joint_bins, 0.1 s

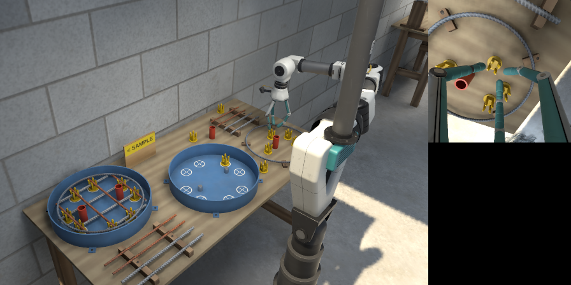R joints 76 81 -83 85 -92 82 -78, 468 -524 70, 0 0 -100, -13 -99 0, 34, tips 0 -38 199, 14 7 199, -14 8 199. Torso joints 369. Base. Camera -312 902 1073, 51 -64 -57, -76 -65 4

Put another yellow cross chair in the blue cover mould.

123 126 126 125 128 122 129 49 128 128 128 128 128 128 128 128 128 128 128 128 128
